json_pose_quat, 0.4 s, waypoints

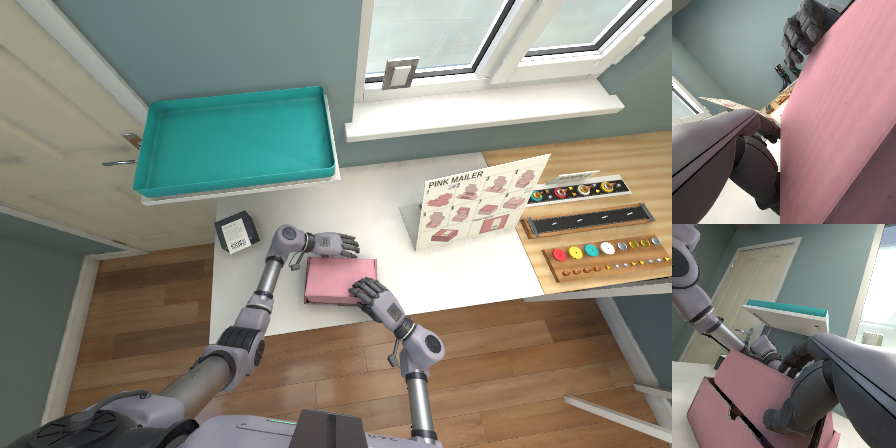R 270 -52 910, 32 70 -64, 56 40 72, 53, tips 16 13 124, 24 81 125, 5 81 125, -14 81 122, -35 81 110. L 413 11 825, 4 -41 -91, -9 91 -41, 96, tips 15 12 123, 25 -97 126, 5 -106 125, -16 -106 121, -39 -99 105. Base. Head 7 69. Camera 215 7 1644, 36 4 -93, 12 -99 0
{"right": {"position": [0.270, -0.052, 0.910], "rotation": [0.019, 0.345, 0.837, 0.425], "gripper": 0.053, "thumb": [0.016, 0.013, 0.124], "index": [0.024, 0.081, 0.125], "middle": [0.005, 0.081, 0.125], "ring": [-0.014, 0.081, 0.122], "little": [-0.035, 0.081, 0.110]}, "left": {"position": [0.413, 0.011, 0.825], "rotation": [0.009, -0.050, 0.977, -0.209], "gripper": 0.096, "thumb": [0.015, 0.012, 0.123], "index": [0.025, -0.097, 0.126], "middle": [0.005, -0.106, 0.125], "ring": [-0.016, -0.106, 0.121], "little": [-0.039, -0.099, 0.105]}, "base": [0.000, 0.000, 0.000], "head": [0.121, 1.201]}

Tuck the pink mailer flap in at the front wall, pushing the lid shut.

{"right": {"position": [0.264, -0.051, 0.897], "rotation": [0.036, 0.330, 0.827, 0.454], "gripper": 0.039, "thumb": [0.015, 0.014, 0.124], "index": [0.023, 0.079, 0.125], "middle": [0.005, 0.079, 0.125], "ring": [-0.014, 0.079, 0.122], "little": [-0.035, 0.080, 0.109]}, "left": {"position": [0.412, 0.011, 0.824], "rotation": [0.010, -0.048, 0.977, -0.209], "thumb": [0.015, 0.012, 0.124], "index": [0.025, -0.096, 0.127], "little": [-0.040, -0.101, 0.104]}}
